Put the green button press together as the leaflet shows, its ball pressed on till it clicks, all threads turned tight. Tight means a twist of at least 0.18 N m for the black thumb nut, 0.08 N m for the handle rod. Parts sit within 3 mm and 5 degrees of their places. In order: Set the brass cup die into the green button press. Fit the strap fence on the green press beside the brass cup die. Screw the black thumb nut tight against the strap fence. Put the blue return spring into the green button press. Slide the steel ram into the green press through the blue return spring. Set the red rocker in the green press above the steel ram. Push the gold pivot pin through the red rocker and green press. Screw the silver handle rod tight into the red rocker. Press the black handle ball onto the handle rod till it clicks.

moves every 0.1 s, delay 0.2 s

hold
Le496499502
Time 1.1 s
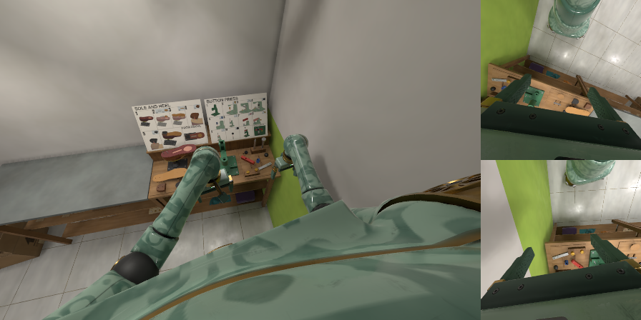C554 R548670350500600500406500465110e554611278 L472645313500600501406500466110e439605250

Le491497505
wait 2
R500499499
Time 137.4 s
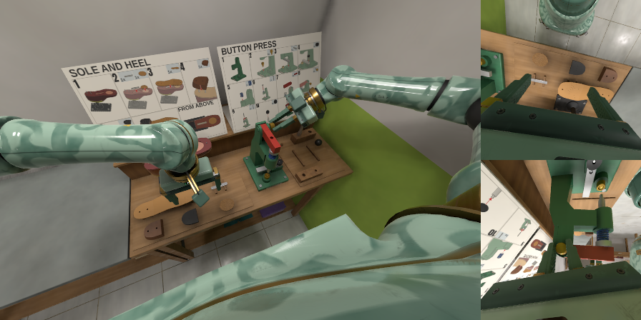C554 R523595354424564491533526409020e609542304 L465608297500600501406500466110e397537277

hold
hold
hold
R499500499500500501511
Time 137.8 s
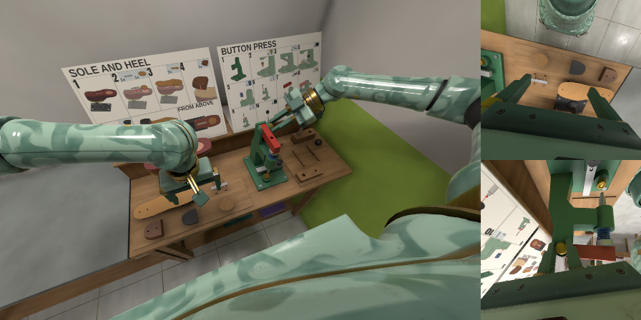C554 R522595353424564491533526409020e609542304 L465608297500600500406500466110e397537276

hold
hold
R500499500
hold
hold
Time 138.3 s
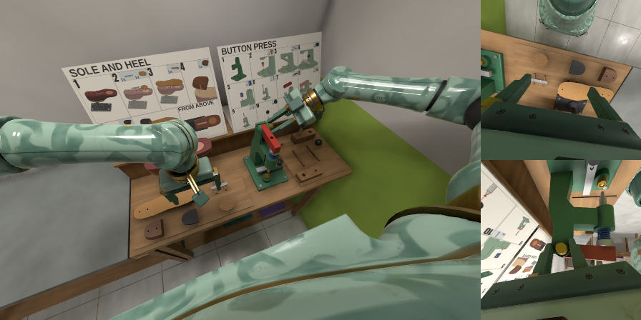C554 R522595353423563491532527409031e609542304 L465608297500600500406500466110e397537276

hold
R510499503
R520500508501498499497
R529504514505491494500
R532507518509483490500e489495512
R532509522512477486500
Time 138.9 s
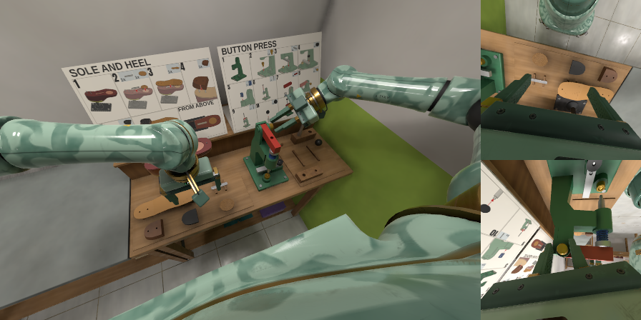C554 R527596355424564490535527410028e609542304 L465608297500600501406500466110e397537276

R530510523514474485500
R530511523515472484500
R531511523516472484500
R531510524516472484500
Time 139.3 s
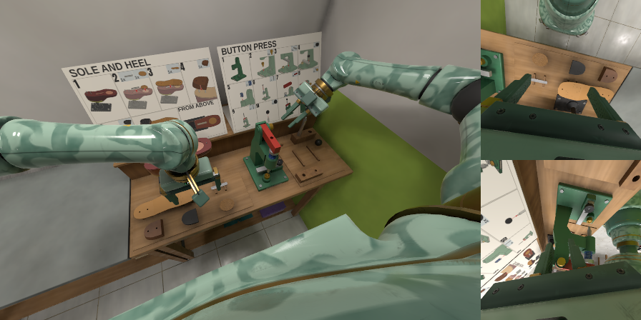C554 R540600364443580481567532433028e602541312 L465608297500600501406500466110e397537276

R531509525516473483500
R530509526516473483500
R530509526516473483500e486497510
R528509525515474485500
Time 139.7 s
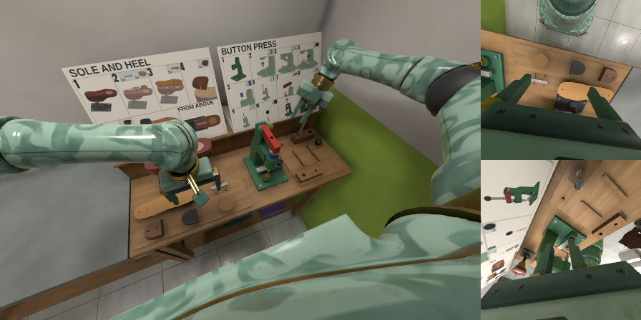C554 R553604374470594483593524471028e594541317 L465608297500600501406500466110e397537276

R525508523514476486500
R519508518511482489500
R512507512508487492500
R506504506504493495500
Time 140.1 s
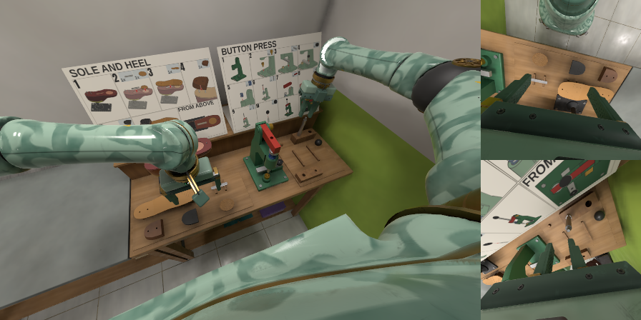C554 R564608384494600495599506509028e591541319 L465608297500600501406500466110e397537276

hold
hold
hold
R500510499501500500500
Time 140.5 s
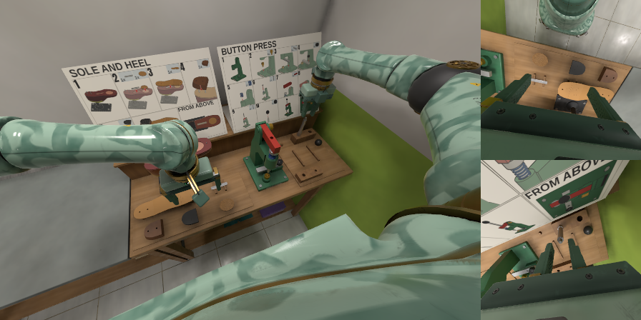C554 R567609386500600500598500517028e591542319 L465608297500600500406500466110e397537276

R500520499
R500524499
R500522500
R500520500
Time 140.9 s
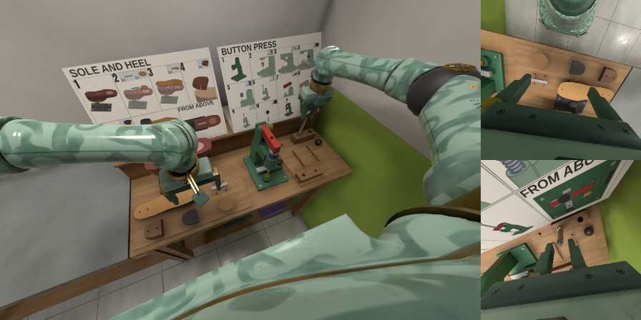C554 R567615386500600500598500517028e590545319 L465608297500600501406500466110e397537276

R500517500
R500510500
hold
hold
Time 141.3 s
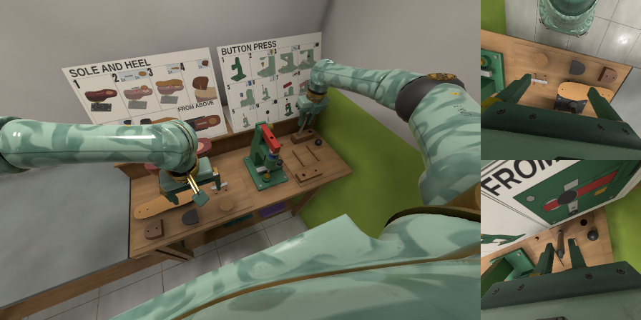C554 R567623386500600500598500517028e588548320 L465608297500600501406500466110e397537276

R500499499501500500479
hold
hold
hold
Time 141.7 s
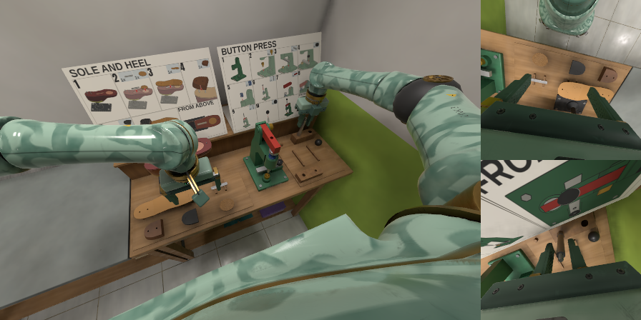C554 R567623386500600501598499517013e589548319 L465608297500600500406500466110e397537276

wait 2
R500488500
R499476498500499500500
R493465489500495501500e514481495
R485460479499489501500
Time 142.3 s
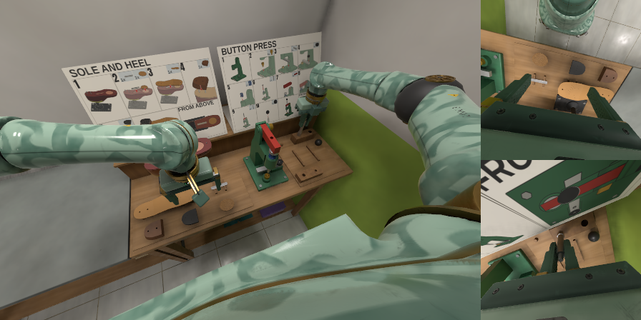C554 R567620386501600501598499518014e590546319 L465608297500600500406500466110e397537276

R479459470499484500500
R475460464499481500500
R473461462500480500500
R472461461499480500500
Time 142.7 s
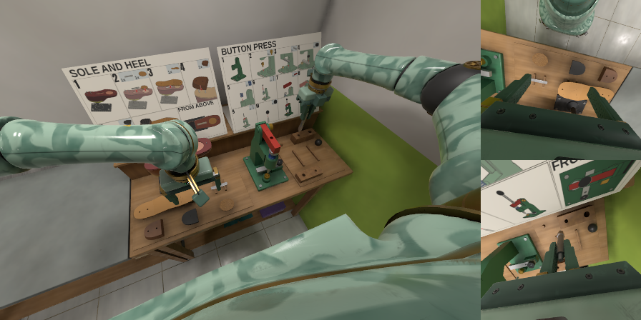C554 R560605377500600501594500534014e598539314 L465608297500600500406500466110e397537276

R473461461499480500500
R473461462499479500500
R473461462499479500500
R472462461499480500500e497481501
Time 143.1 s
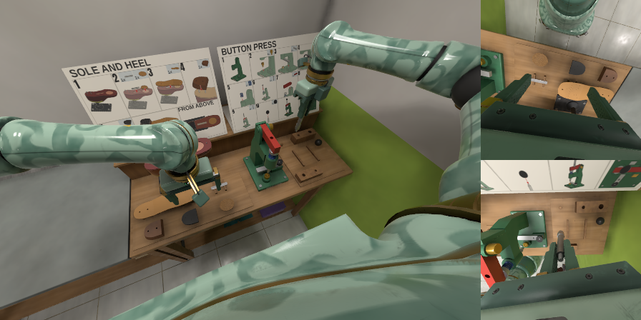C554 R549589361500600502581499559014e602533311 L465608297500600500406500466110e397537276

R470463461499480500500
R467466463499480500500
R463475467499482500500
R461485472499485500500
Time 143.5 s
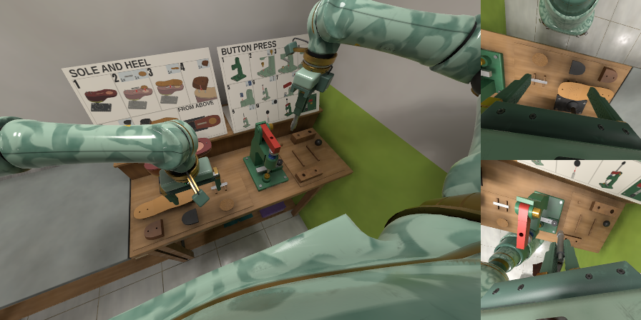C554 R537574346499600501560499580014e600526312 L465608297500600500406500466110e397537276

R466494480499489500500
R475499488500493501500
R486500494500497501500
hold
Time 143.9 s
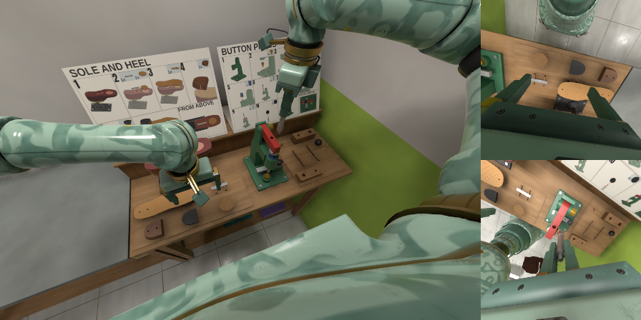C554 R523569336500600501544500590014e592522317 L465608297500600500406500466110e397537276

hold
hold
R500501499
R500502500500500501500
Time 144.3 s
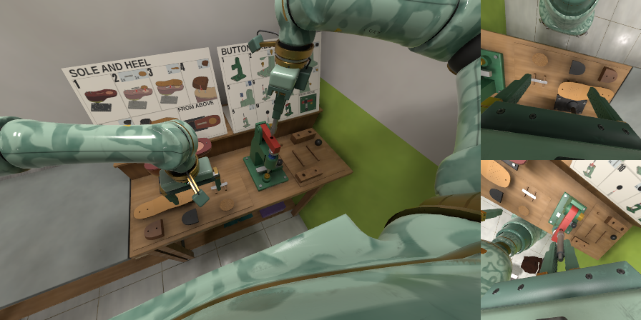C554 R520569336499600501543500591014e590522318 L465608297500600501406500466110e397537276

R500503500
R500504500
R500505499
R500504499
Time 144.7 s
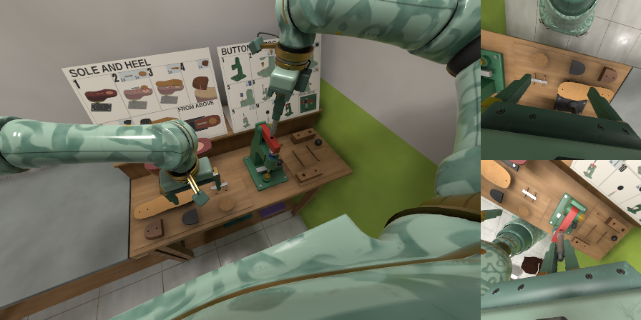C554 R520570336498600501542500591014e591523318 L465608297500600500406500466110e397537276

R500504499
R500504499
R500504499
R500504499
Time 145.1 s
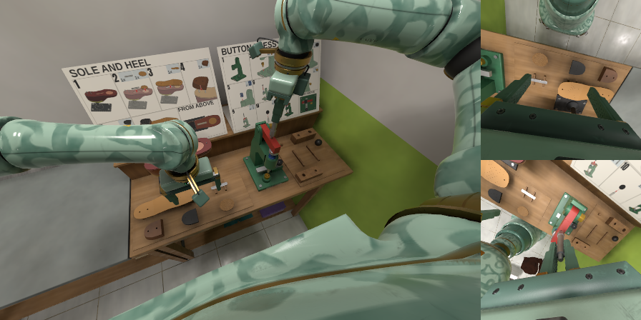C554 R520573336498600501543500590014e591525318 L465608297500600500406500466110e397537276

R500503499
hold
hold
R500500499500524501500
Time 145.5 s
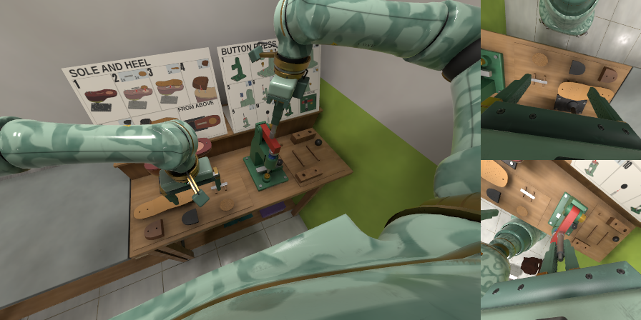C554 R520574336498600501543500590014e591525318 L465608297500600500406500466110e397537276

R500500499500549501500
R499500499500561501500e498483497
R499500499500562500500
R500500499500562500500
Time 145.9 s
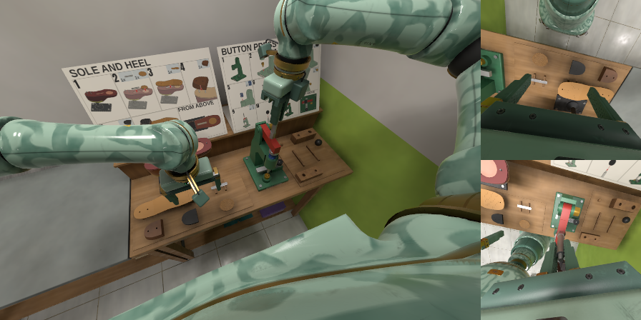C554 R520574336499600501584501555014e591522318 L465608297500600500406500466110e397537276

R500500499500562500500
R500500500500562500500
R500500500500562500500
R501500499500562500500e496481495
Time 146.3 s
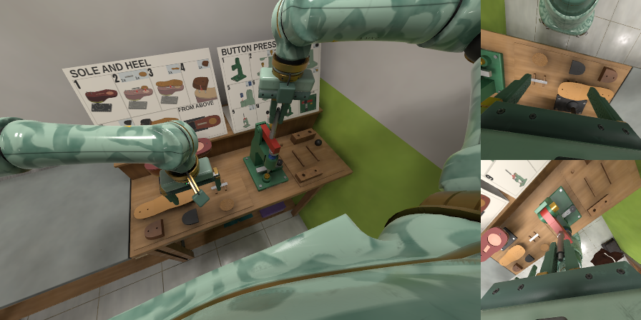C554 R520574336500600502595500469014e590516317 L465609297500600500406500466110e397538276

R501500499500562500500
R501500499500562500500
R500500499500562500500
R500500499500562500500e494487497
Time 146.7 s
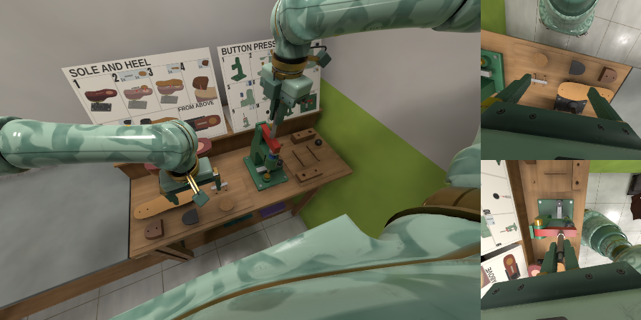C554 R520574336501600501535500406014e588508314 L465608297500600500406500466110e397537276

R501500500500562500500e496494499
R501500500500562500500e499497499
R501500500500562500500e500500500
R501500499500562500500e502502500
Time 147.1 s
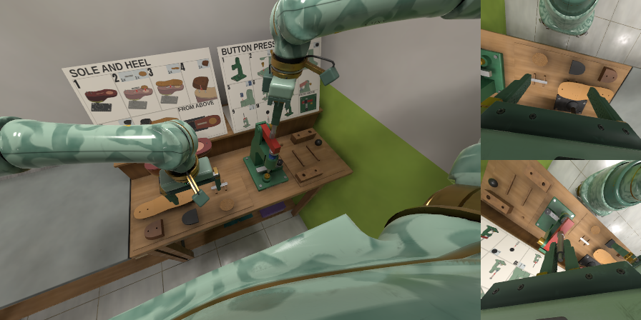C554 R520574336501600499449500414014e587504314 L465608297500600500406500466110e397537276

R501500499500562500500e502502500
R501500499500562500500e501501500
R501500499500561500500e502502500
R500499499500558500500e502502500
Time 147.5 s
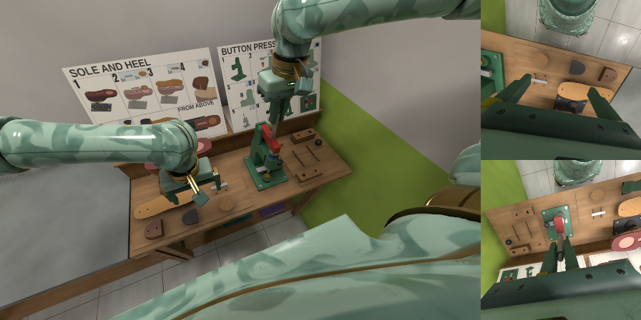C554 R520574336500600499401500486014e587505314 L465608297500600500406500466110e397537276

R500499499500553500500
R500499499500539500500e500497498
R500500499500519500510
R500500499500487500509
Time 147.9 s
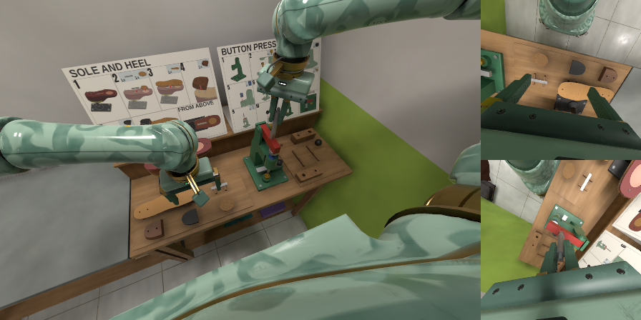C554 R520574336499600499417500556014e588504313 L465608297500600500406500466110e397537276

R500500500500459500500
R501500500500445500500
R500499500500442500500
R500499499500442500500
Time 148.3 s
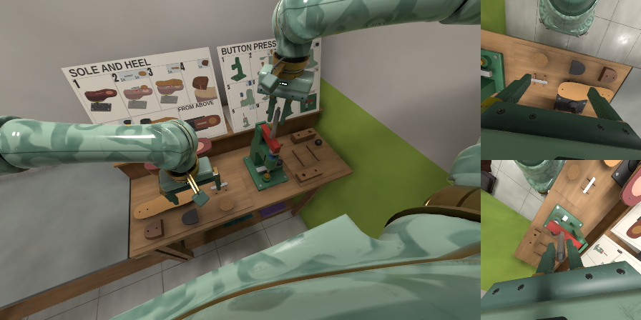C554 R520574336500600498401500516023e588508315 L465608297500600501406500466110e397537276

R500500499500442500500
R500500500500442500500
R500500500500442500500
R500500500500442500500
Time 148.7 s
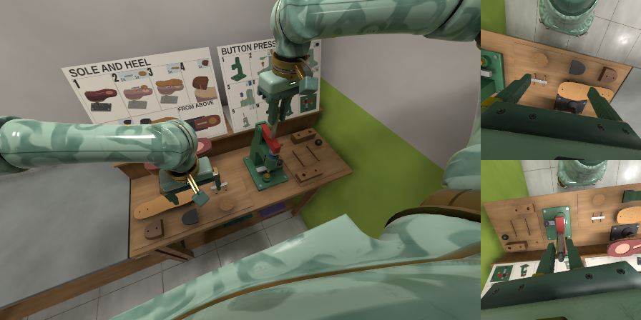C554 R520574336501600499422500437023e589514317 L465608297500600501406500466110e397537276

R500500499501442500500
R500500499501442500500
R500500499501442499500
R500500499500442499500
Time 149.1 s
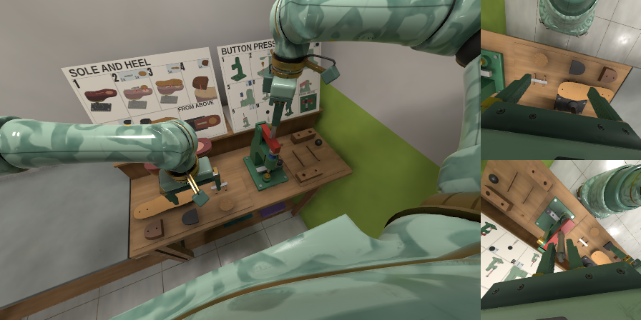C554 R520574336501600500495500400023e590520318 L465608297500600501406500466110e397537276

R499500499500442500500
R500500500500442500500
R500500500500443500500
R500499499500443500500
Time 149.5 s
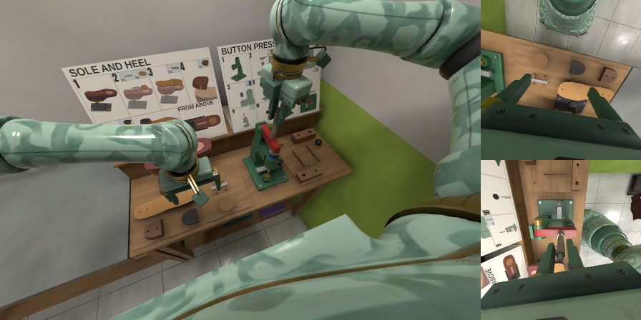C554 R520574336501600501571500429023e590526319 L465608297500600501406500466110e397537276

R500499499500443500500
R500500499501445500500
R500500499501451500500
R501500499500464500500
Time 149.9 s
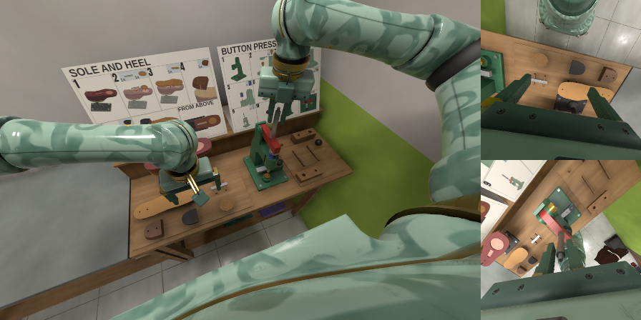C554 R520574336499600502600501503023e590532320 L465608297500600501406500466110e397537276

R500500500500479500500
R500500500500491500500
R500499500500497500500
hold
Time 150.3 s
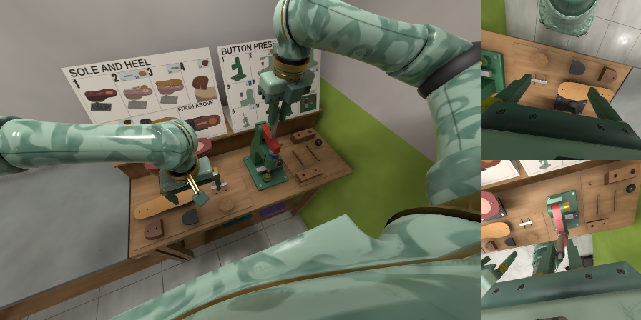C554 R520574336499600502592501539023e590535320 L465608297500600500406500466110e397537276

hold
R500500499500524500485
R500500499500547500500
R500499499500558500500
